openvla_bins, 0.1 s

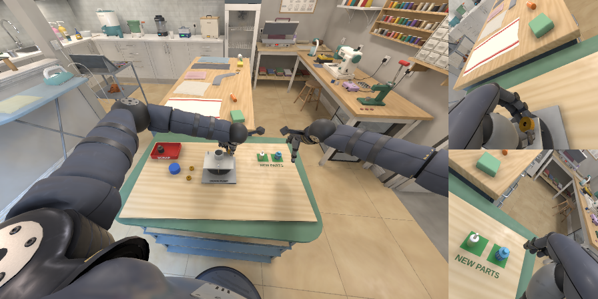R 300 3 673, 1 70 72, 14 -71 69, 96, tips 15 -12 123, 21 106 124, 4 106 125, -13 107 122, -28 104 102. L 28 8 711, 1 70 72, 29 69 -67, 15, tips 16 -32 124, 23 -62 125, 6 -62 125, -10 -43 56, -22 -42 51. Base. Head 22 46. Camera 651, 0 -70 -72

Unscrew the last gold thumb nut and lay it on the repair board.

128 128 128 128 128 128 255 128 128 128 128 128 128 128 128 128 128 128 128 128 128 128 128 128 128 126 109 110 1 128 129 129 128 128 129 128 128 128 128 128 128 128 128 128 128 128 128 128 128
